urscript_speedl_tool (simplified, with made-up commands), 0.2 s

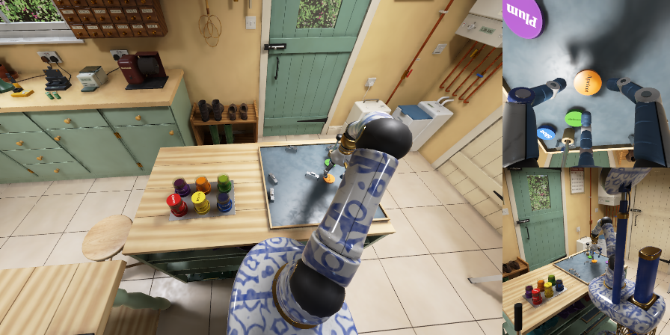R 397 671 534, 1 100 0, -84 0 54, 68, tips 0 -42 146, 36 21 146, -36 21 146. Base. Head -4 50. Camera 742, 0 77 64, 100 0 0

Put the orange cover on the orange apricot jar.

speedl(in_tool([0.008, 0.012, 0.082, 0.00, 0.00, 0.00]), a=5)
rq_move(132)
set_thumb([0.000, 0.000, 0.000])
set_index([0.000, 0.000, 0.000])
set_middle([0.000, 0.000, 0.000])
set_base([0.000, 0.000, 0.00])
set_head([0.00, 0.00])
